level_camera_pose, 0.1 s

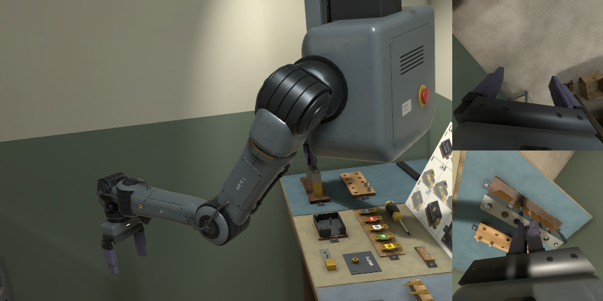R 229 661 1898, 2 100 2, -72 0 70, 10. L -349 683 1333, 0 100 0, -59 0 -81, 94. Camera 777, -4 29 96, 99 12 0
R557665724502600502428500570010 L413671583500600500441500419094

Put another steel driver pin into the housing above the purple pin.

R557666724502600502428500570000
